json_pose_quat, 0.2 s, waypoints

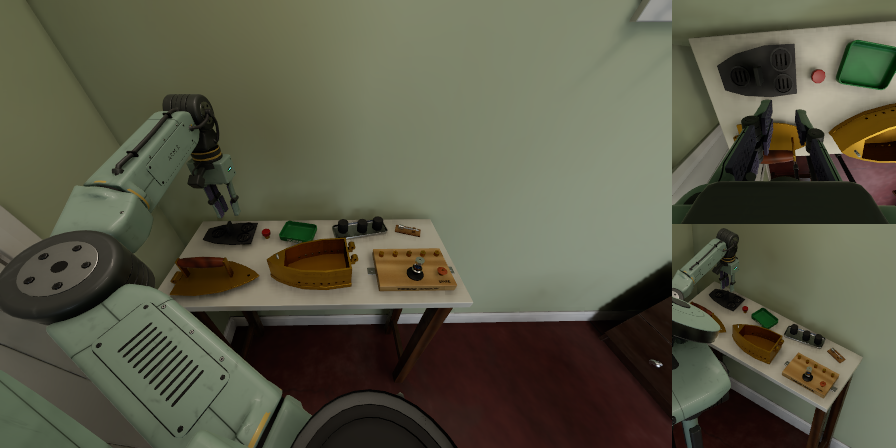R 587 490 143, 0 -1 -100, 31 -95 1, 29. Base. Camera 234 31 520, 70 28 -66, 37 -93 0
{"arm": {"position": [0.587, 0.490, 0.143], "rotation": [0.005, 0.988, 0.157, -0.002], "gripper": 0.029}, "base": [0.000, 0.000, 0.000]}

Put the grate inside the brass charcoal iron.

{"arm": {"position": [0.609, 0.544, 0.087], "rotation": [0.000, 0.979, 0.206, -0.002], "gripper": 0.028}, "base": [0.001, 0.000, 0.000]}
